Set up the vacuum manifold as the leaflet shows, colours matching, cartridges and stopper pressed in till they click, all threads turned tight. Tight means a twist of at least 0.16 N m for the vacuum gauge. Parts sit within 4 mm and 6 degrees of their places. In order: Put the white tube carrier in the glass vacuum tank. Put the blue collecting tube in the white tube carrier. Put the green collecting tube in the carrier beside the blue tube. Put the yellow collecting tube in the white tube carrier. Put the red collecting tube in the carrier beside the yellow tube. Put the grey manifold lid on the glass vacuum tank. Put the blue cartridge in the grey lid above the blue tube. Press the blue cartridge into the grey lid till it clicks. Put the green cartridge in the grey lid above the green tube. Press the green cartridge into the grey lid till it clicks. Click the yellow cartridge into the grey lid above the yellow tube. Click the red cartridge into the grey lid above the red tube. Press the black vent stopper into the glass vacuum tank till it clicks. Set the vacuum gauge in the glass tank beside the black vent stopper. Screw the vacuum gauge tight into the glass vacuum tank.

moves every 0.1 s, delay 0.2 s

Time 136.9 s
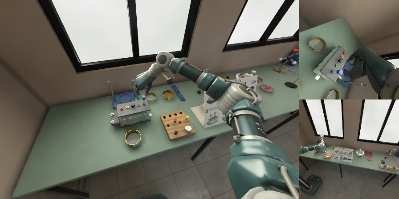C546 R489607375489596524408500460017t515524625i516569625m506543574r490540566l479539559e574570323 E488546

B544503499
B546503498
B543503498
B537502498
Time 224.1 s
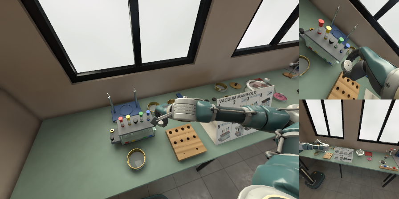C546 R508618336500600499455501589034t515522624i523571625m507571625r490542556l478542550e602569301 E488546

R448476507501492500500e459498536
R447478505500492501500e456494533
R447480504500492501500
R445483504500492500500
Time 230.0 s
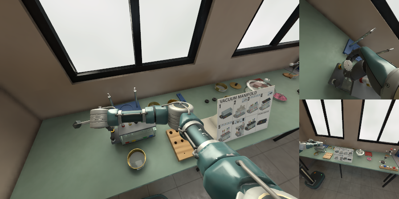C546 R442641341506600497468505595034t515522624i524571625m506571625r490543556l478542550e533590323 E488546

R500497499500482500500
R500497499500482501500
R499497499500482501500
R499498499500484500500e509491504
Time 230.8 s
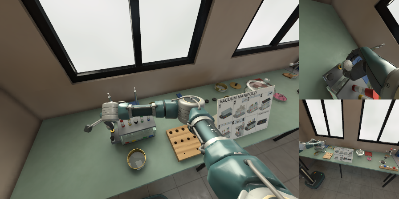C546 R442640341506600500428505569033t517522624i524572625m506570625r490543556l478542550e541585325 E488546

hold
hold
Rt499516496
hold
hold
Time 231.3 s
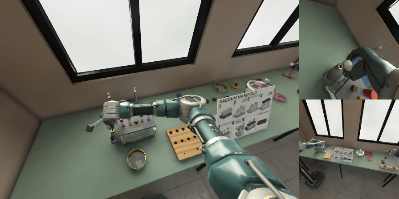C546 R442640341506600500427505568033t516522624i524571625m506571625r490543556l478542550e541585325 E488546

hold
hold
R498500498
hold
hold
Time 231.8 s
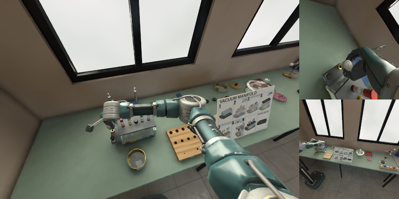C546 R442640341506600500427505568033t515522624i524571625m506571625r490543556l478542550e541585325 E488546

R500500499
hold
R500501499
R499507499499500502500
R500513499499500504500
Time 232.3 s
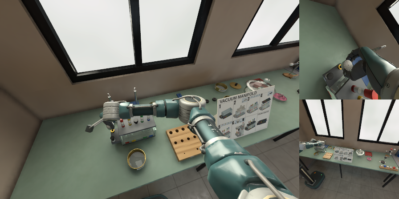C546 R442640341506600500427505568033t515522624i524571625m506571625r490543556l478542550e541586325 E488546

R500514499
R500510499
R499508499
R499507498500502500500
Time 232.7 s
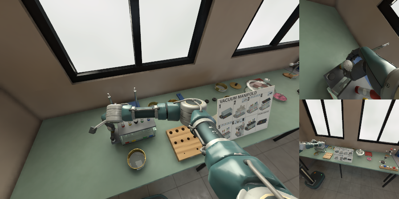C546 R442645341503600498427503568033t515522624i524571625m506571625r490543556l478542550e542589324 E488546

R499505498500514500500
R500502499500527500500
R500502499500538499500e476513493
R500502499500543498500
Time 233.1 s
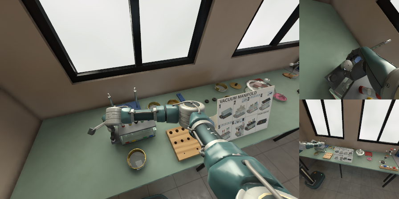C546 R442646341502600498440503580033t515522624i524571625m506570625r490543556l478542550e540593322 E488546

R500502499500540498500
R500502499500533499500
R501500499500520499500
R501498499
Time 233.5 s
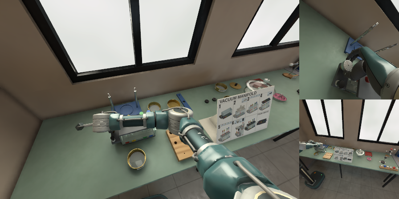C546 R442647341500600497489503599034t514521624i524570625m506570625r490543556l478542550e529598319 E488546

R500497499
R500496499
R500496499
hold
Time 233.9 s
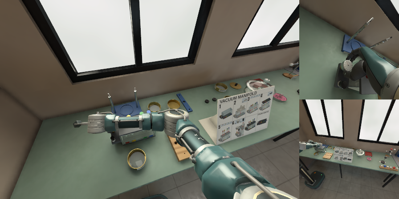C546 R442646341501600497496503600034t515521624i524571625m506570625r490543556l478542550e527598318 E488546

hold
R500499499
R500501499t501512498i499496499m500494498
Rt500504500i500499500m500498500
R500500499499498499500t500499500i500501500m500501500e500496503
R499500499499488496500t500499500i500501500m500501500e502491506
R498500499499477491500t500498500i500502500m500502500
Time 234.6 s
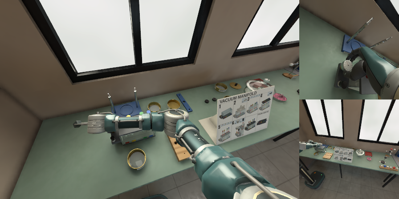C546 R442646341501600497496503600035t515521624i524571625m506571626r490543556l478542550e527598318 E488546

R498500498501467488500t500498500i500503500m500503500
R497500497502462488500t500495500i500506500m500507500r500499501l500499501
R498501497503459490500t500496500m500505500r500500503l501497503e513482510
R499501497504459493500t500498500r500499504l500499504
